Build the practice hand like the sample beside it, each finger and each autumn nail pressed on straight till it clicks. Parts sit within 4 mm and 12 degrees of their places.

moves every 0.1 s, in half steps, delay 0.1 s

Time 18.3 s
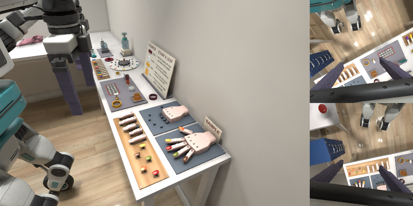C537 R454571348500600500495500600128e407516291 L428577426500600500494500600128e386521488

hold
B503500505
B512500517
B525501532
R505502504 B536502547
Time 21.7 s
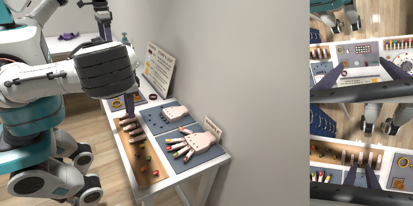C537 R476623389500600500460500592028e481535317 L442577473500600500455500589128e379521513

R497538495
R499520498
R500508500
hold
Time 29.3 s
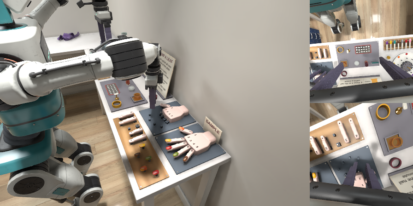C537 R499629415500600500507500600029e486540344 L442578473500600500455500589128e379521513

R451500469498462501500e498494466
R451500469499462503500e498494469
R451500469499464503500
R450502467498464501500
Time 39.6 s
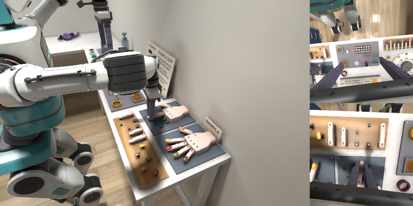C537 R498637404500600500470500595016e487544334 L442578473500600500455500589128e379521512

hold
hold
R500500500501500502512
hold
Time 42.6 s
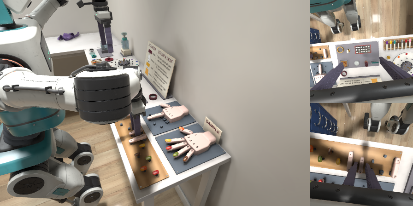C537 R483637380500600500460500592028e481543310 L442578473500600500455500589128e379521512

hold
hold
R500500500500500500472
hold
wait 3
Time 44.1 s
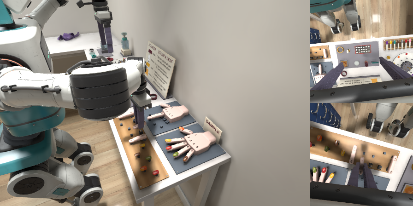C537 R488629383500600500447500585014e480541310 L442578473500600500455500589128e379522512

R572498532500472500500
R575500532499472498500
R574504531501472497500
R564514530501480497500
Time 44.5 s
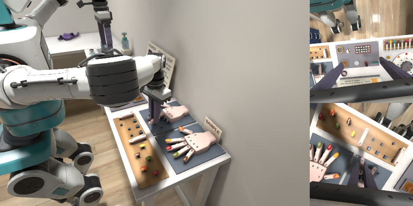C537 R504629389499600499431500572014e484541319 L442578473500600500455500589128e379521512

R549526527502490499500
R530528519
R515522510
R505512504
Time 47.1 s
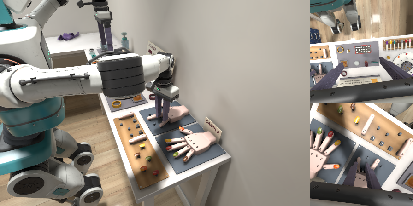C537 R509630396500600500431500572028e486543328 L442578473500600500455500589128e379521512

R416496515500522500500
R412500517498522501500
R412500517499522503500e499482517
R411500518501522502500
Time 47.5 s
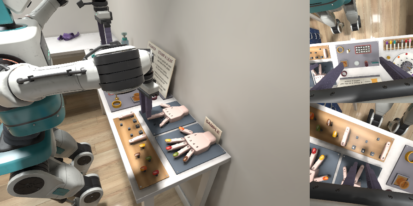C537 R491629399500600500444501583028e485539328 L442578473500600500455500589128e379521512

R410502516500522500500
R412502517500522500500
R420506515501516502500
R433514512501508502500
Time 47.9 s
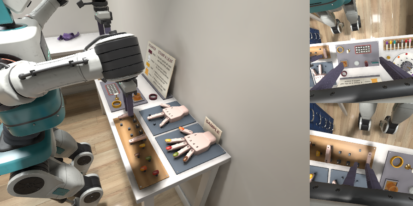C537 R471629403501600500458501591028e485536333 L442578473500600500455500589128e379521512

R450520509
R471518506
R488512503
hold
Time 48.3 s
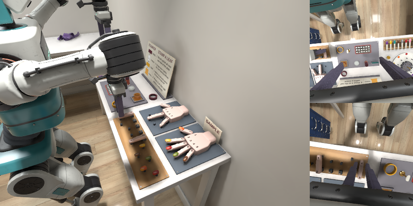C537 R462633405501600500460500592028e485537339 L442578473500600500455500589128e379521512

hold
hold
R500510500e500502504
R500522500e501506509
R502524499e501506506
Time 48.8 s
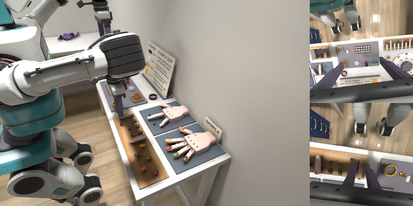C537 R462634405500600500460500592028e485537340 L442578473500600500455500589128e379521512

R502518499e502508503
R501510502
hold
hold
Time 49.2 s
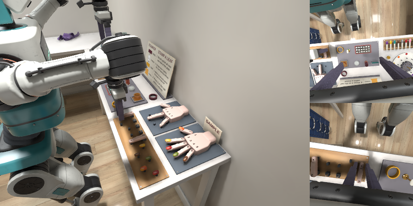C537 R462638405500600500460500592028e486539341 L442577473500600500455500589128e379521512

hold
R499500498500500500472
hold
R500500500
hold
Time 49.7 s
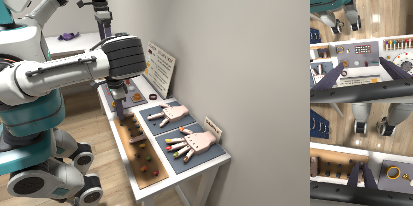C537 R462638405500600500460500592015e486539341 L442578473500600500455500589128e379521512

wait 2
R500494500
R500486500
R506472499500498500500
R519456496500494500500
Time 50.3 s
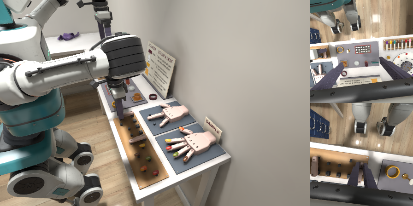C537 R462637405500600500460500592015e486538340 L442578473500600500455500589128e379521512

R542458489500492500500
R573478478498490501500
R593492473498490501500
R599500471500492500500
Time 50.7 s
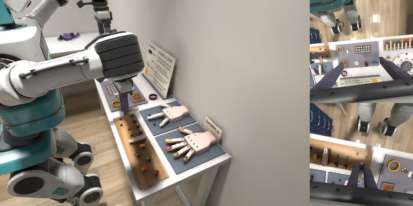C537 R471629402500600500454500589015e485536333 L442578473500600500455500589128e379521513

R599502474501492497500e497508467
R599502474501490497500e498510478
R586510480499492498500e501512490
R560526492
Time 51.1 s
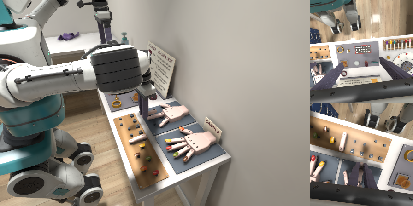C537 R493629396499600500448499586015e484539325 L442578473500600500455500589128e379521512

R536532502
R517522506
R506510503
R503504501
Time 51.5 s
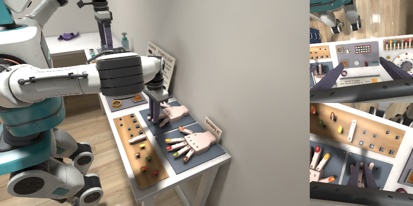C537 R502634396500600500447500585015e486542327 L442578473500600500455500589128e379521512

R500502500
hold
hold
R500502500
R500504500
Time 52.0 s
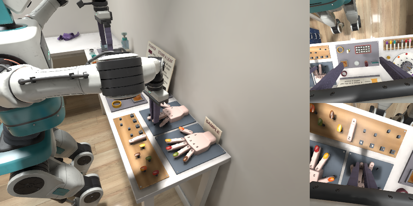C537 R503635396500600500447500585015e486543327 L442578473500600500455500589128e379521512

R500506500
R500508500
R500510500
R500510500
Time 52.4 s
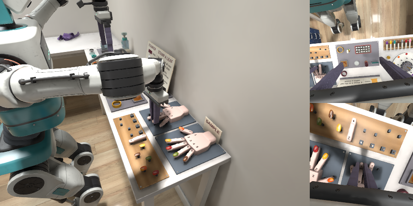C537 R503636396500600500447500585015e486543327 L442578473500600500455500589128e379521512

R500506500
hold
hold
R500500500500500500511
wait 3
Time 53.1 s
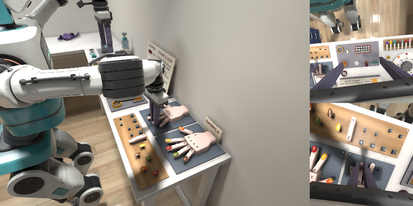C537 R503638396500600500447500585015e486544327 L442578473500600500455500589128e379521512

hold
hold
R500492500
R500478500
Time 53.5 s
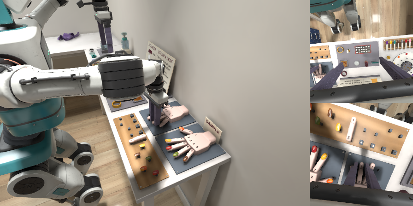C537 R503638396500600500447500585026e486544327 L442578473500600500455500589128e379521512

R492466491500504500500
R478458474500508500500
R461464453500510500500
R444484433500512500500e477486430
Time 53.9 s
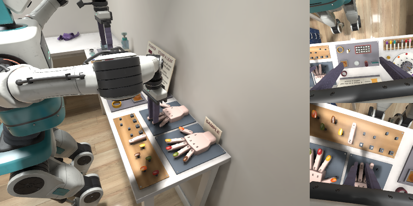C537 R501631393500600500450500586026e485541323 L442578473500600500455500589128e379521512

R435498422501512502500e470494418
R432502420499512503500
R437508426498510501500
R452514442
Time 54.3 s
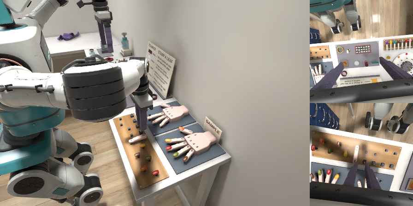C537 R487629377500600501458499591026e478540305 L442578473500600500455500589128e379521513

R468518461
R482518478
R491512489
hold
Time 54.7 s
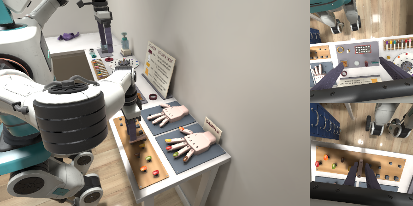C537 R479632368501600500460500592026e473543296 L442578473500600500455500589128e379521513

hold
hold
R501514502
R501524502e505520501
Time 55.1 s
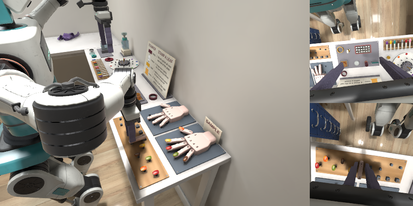C537 R479633368500600500460500591026e473543296 L442578473500600500455500589128e379521513

R500524500
R500518500
R500510500
hold
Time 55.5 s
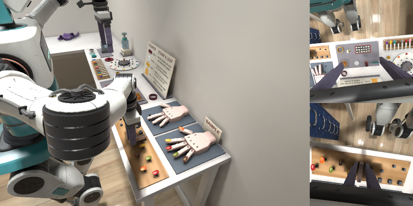C537 R479638368500600500460500592026e474547296 L442578473500600500455500589128e379521512

hold
R500500500
R500500500500500500474
hold
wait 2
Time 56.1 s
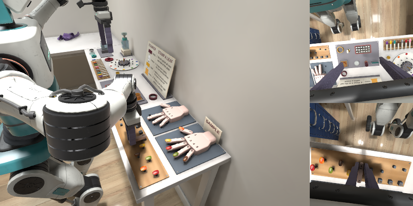C537 R479638368500600500460500592016e474547296 L442578473500600500455500589128e379521513

R500498500
R500490500
R501480502
R504464511500508500500
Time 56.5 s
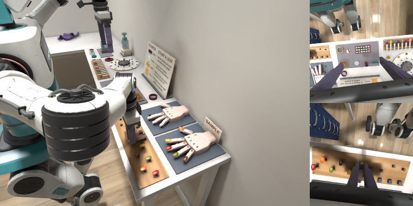C537 R479637368500600500460500591015e474547296 L442578473500600500455500589128e379521513

R509454527500516500500
R518466554500518500500
R525486578500518500500
R529498588500518500500e539484593
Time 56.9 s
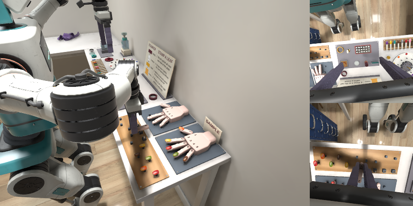C537 R482629376500600500470500595015e477543301 L442577473500600500455500589128e379521513

R529500588500518500500e532486593
R529500588502518499500e524492588
R530500589502518499500e519498584
R531502588502518499500e514502582
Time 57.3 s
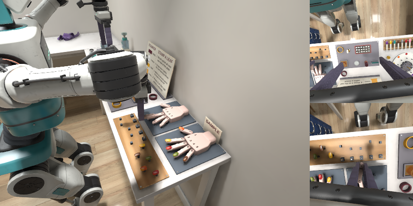C537 R488629396500600499484501599015e484540322 L442578473500600500455500589128e379521512

R530506582502516499500
R528518560502510499500
R526530536
R520528514
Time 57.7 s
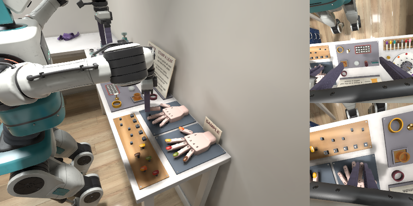C537 R495632411499600499494501600015e487542339 L442578473500600500455500589128e379521512

R511516503
R504506500
hold
hold
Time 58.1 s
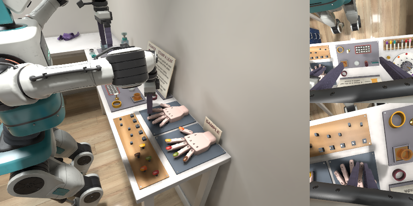C537 R497635412500600500493500600015e487545341 L442578473500600500455500589128e379521512

hold
R502502499
R502504499
R500508500
R500508500
R500510500
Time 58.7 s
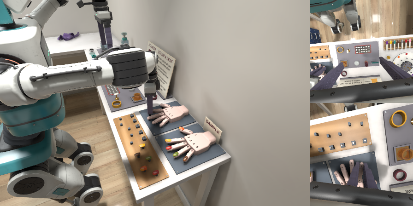C537 R497636412500600500493500600015e487545341 L442578473500600500455500589128e379521512

R500510500
R500506500
R500502500
hold
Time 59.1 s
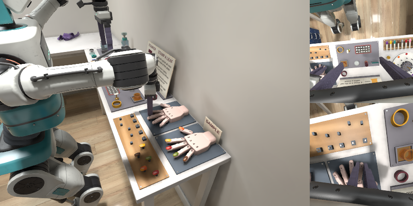C537 R497638412500600500493500600015e487546342 L442578473500600500455500589128e379521512

hold
R500500500500500500510
R500500500500500500505
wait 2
R500496500
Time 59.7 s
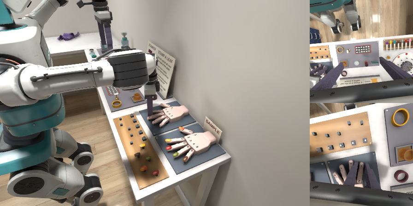C537 R497638412500600500493500600024e487546342 L442578473500600500455500589128e379521512

R500488500
R500478500
R500476500
R500482500
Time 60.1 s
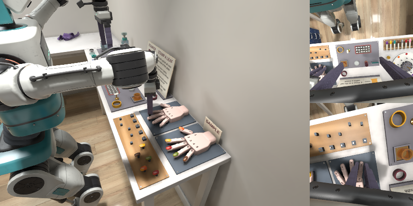C537 R497634412500600500493500600020e487545341 L442578473500600500455500589128e379521512

R500490500
hold
hold
hold
R522496513500500500480
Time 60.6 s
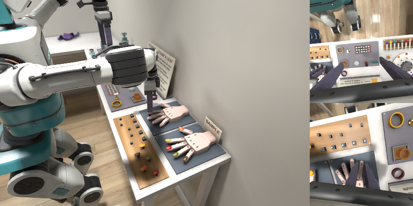C537 R497633412500600500493500600020e487544341 L442578473500600500455500589128e379521512

R545490525
R551490528
R551494528
R551502528
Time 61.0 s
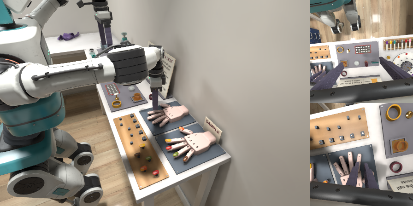C537 R505631416500600500493500600008e487545346 L442578473500600500455500589128e379521512

R551506528
R548510525
R543512521
R526518512
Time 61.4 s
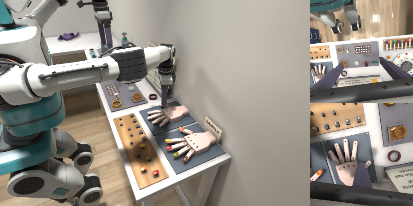C537 R516632422500600500493500600000e486549355 L442578473500600500455500589128e379521512

R510520506
R501522502
R500530500
R498530501
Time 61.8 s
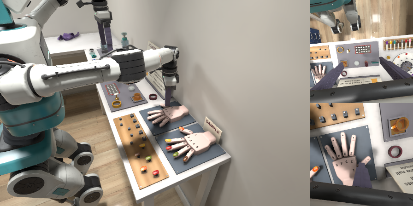C537 R519634424500600500493500600000e485552359 L441577473500600500455500589128e379521512

hold
hold
R498510501e500496500
R496492498
